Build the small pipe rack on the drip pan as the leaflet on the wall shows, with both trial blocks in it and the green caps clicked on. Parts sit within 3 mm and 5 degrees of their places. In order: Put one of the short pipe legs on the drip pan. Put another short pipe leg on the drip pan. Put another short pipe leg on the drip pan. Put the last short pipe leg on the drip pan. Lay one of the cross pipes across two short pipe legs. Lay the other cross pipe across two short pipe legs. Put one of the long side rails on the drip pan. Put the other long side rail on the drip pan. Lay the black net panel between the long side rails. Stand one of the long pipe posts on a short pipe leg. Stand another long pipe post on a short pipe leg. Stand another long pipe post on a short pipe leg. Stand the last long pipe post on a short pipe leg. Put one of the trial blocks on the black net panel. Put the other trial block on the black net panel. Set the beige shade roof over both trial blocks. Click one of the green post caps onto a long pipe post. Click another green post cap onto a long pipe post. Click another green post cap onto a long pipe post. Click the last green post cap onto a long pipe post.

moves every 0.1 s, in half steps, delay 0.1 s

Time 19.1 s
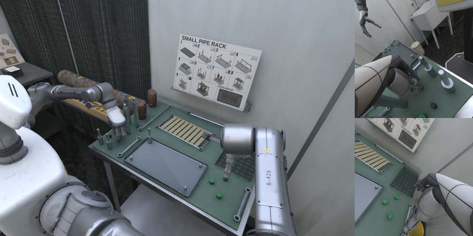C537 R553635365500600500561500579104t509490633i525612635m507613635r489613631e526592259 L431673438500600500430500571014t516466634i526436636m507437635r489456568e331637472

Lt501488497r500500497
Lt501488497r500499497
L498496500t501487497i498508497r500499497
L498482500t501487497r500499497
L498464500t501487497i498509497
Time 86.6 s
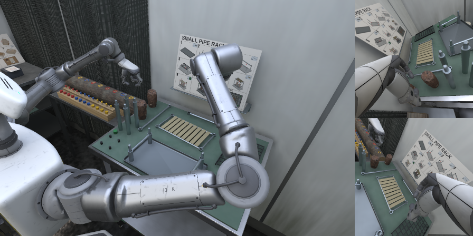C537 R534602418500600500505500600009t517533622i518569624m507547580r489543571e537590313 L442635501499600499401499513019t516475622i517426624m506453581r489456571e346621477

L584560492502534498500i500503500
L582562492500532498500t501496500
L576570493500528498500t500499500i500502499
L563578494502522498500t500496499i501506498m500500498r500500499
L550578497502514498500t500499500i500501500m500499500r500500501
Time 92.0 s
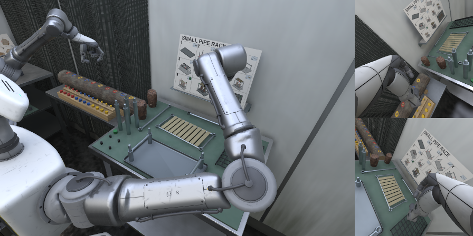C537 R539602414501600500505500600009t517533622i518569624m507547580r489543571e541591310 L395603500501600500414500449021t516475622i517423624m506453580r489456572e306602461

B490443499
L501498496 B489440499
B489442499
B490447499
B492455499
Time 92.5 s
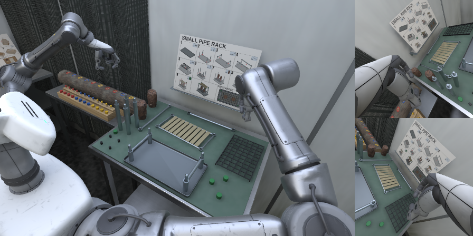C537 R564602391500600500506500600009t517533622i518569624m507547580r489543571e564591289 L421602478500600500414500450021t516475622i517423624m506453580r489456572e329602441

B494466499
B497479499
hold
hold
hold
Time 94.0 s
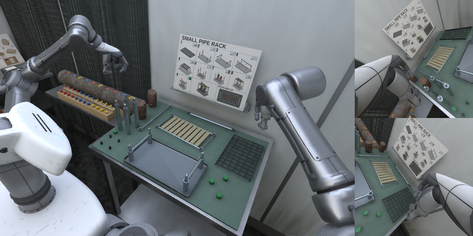C537 R573604385500600501508499600010t517532622i518569624m507547580r489543571e576591279 L431602470500600500413500450021t516475622i517423624m506453580r489456572e341602431

R470560569504514499500
R466566576506514499500
R466566576507514497500
R467566574507514497500
R467566574507514497500
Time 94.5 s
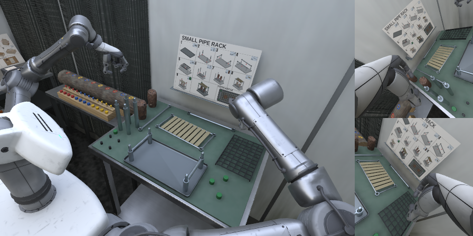C537 R565621405501600505520495598011t517532622i518570624m507547580r489543571e578598292 L431602470500600500413500450021t516475622i517423624m506453580r489456572e342602431

R467568574507514497500
R466568576509514498500
R466568576509516498500e487544577
R467568574507516497500
R469566575507514497500
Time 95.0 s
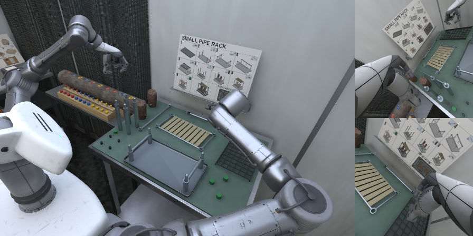C537 R557639426503599510533489594011t517531622i518570624m507547580r489543571e576609312 L431602470500600500413500450021t516475622i517423624m506453580r489456572e341602431

R468566577507514497500
R468566577507514495500
R467568574507514495500
R467568574507516495500
R469564573507514497500e448546576
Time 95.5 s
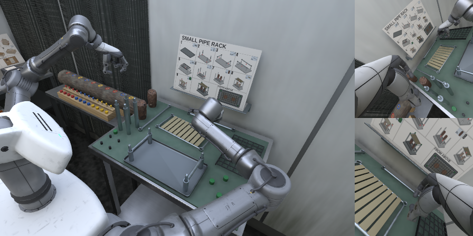C537 R549656445507599514543485589011t517531622i518570624m507547580r489543571e568622333 L431602470500600500413500450021t516475622i517423624m506453580r489456572e341602431

R472558568507510497500e450536565
R477550556505508497500
R485534538
R494518519
R499508506
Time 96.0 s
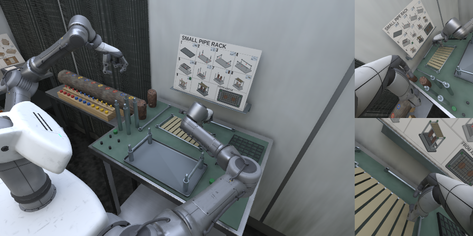C537 R542671463510598516551481584011t517531622i518570624m507547580r489543571e556631348 L431602470500600500413500450021t516475622i517423624m506453580r489456572e341602431

hold
hold
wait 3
R505496497
hold
hold
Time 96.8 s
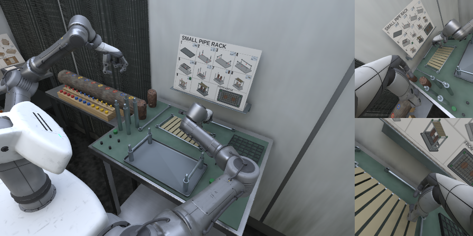C537 R542671464510598517550480584011t517531622i518570624m507547580r489543571e555632349 L431602470500600500413500450021t516475622i517423624m506453580r489456572e341602431

R501498496
hold
R502500498
R511506515
R523512534
R537520554
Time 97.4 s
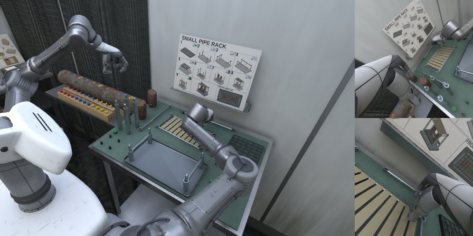C537 R544673466510598517551481584011t517531622i518570624m507547580r489543571e555632350 L431602470500600500413500450021t516475622i517423624m506453580r489456572e341602431

R545524566
R546518570
R543510565502502498500
R532510548
R520514529
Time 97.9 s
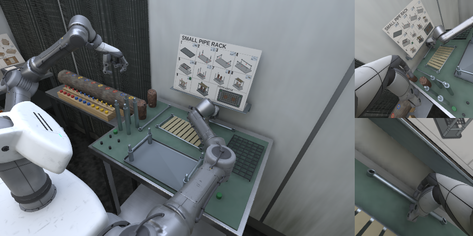C537 R555678484510598516551482584011t517531622i518570624m507547580r489543571e540633363 L431602470500600500413500450021t516475622i517423624m506453580r489456572e341602431

R510518510
R502520498
R501512494
R499504496
hold
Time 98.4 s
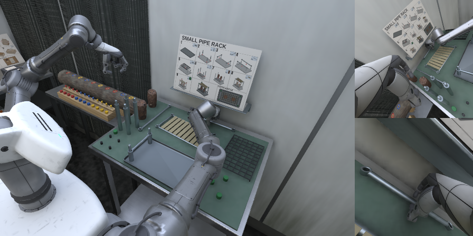C537 R557682487510598517551480584011t517532622i518570624m507547580r489543571e533635367 L431602470500600500413500450021t516475622i517423624m506453580r489456572e341602431

Rt500501501i500498500
Rt500504501i500495500
Ri500495500
Rt501505500i501494500
Rt501505500i501494500
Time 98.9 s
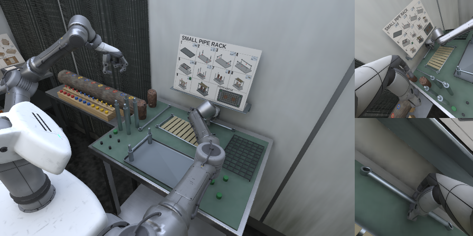C537 R557682487511598517551480584007t517533623i518566624m507547580r489543571e532635367 L431602470500600500413500450021t516475622i517423624m506453580r489456572e341602431

Rt501505500i501494500
Rt500501500i500494500
Rt500503499i500497498
Rt501508497i502492495m500500497r500501497
Rt501513496i502489493r500500497
Rt501514496m500500496r500500497
Rt501513496i502489494m500500497r500500497
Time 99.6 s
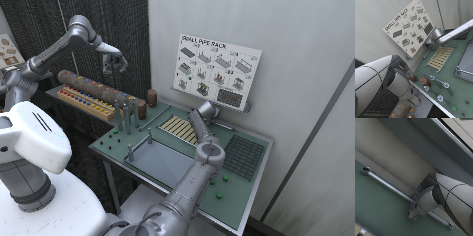C537 R557682487511598517551480584002t517536622i519560623m507547578r489544569e532635367 L431602470500600500413500450021t516475622i517423624m506453580r489456572e341602431

Rt501513496m500500497r500500497
Rt501512496m500500497r500500497
Rt501512496m500500497r500501497
R497498493t501512496m500500497r500501497
R491490484t501512496m500500497r500501497e516492491
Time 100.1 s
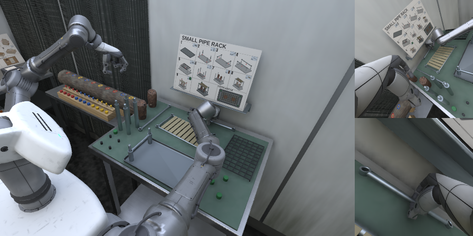C537 R557682487511598517551480584001t517537622i520560623m507547573r489544564e532635367 L431602470500600500413500450021t516475622i517423624m506453580r489456572e341602431

R484478472t501512496m500500497r500501497
R476470451t501512496m500500497
R467470437t501512496m500501498r500501498
R463474430t501512495m500501498r500501499
R460474431t501512495m500502499
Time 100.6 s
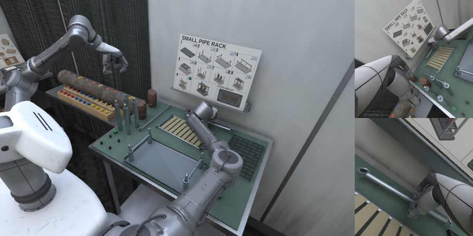C537 R551677477511598517551479583001t517537622i520560623m507547569r489546560e545634359 L431602470500600500413500450021t516475622i517423624m506453580r489456572e341602431

R461464438t501512495e539484464
R462456440t501512496
R455452436t501512496
R446452432t501512496
R439456427t501512495
